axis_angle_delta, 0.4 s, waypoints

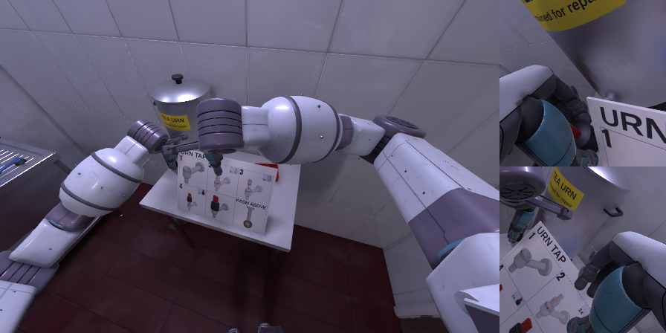R 522 48 333, 5 2 -100, 99 10 6, 41, tips 21 27 153, 33 89 155, 9 88 154. L 695 271 189, -1 1 -100, -92 -40 1, 36, tips 22 -29 153, 34 -85 155, 9 -85 154. Base. Camera 140 -10 722, 67 -8 -74, -12 -99 0

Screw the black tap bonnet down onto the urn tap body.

right position: 0.0 0.0 0.0; gripper: 4.1; thumb: 0.0 0.0 0.0; middle: 0.0 0.0 0.1
left position: 0.0 0.0 -0.1; rotation: -0.02 0.00 -1.00 20.0; gripper: 1.9; thumb: 0.1 -1.2 -0.2; index: -0.1 0.7 -0.1; middle: 0.0 0.5 -0.1
